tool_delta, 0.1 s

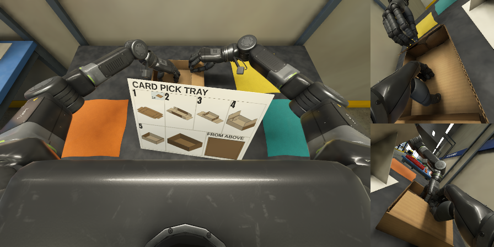R 45 475 464, -53 85 2, -84 -53 3, 0, tips 17 53 116, 21 61 123, 4 63 123, -12 66 121, -27 68 109. L -83 557 471, 0 100 1, -97 0 -23, 51, tips 15 -14 124, 21 -80 125, 4 -80 125, -12 -80 122, -28 -82 109. Base. Head 0 66. Camera 574, 0 92 39, 100 0 0

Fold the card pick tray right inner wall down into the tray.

R499493501500500500500t499491505i500498500m500499501r500495500l500495500 L502502513499501501484t498494500i501501501m499499501r500500500l500500500 B500500500
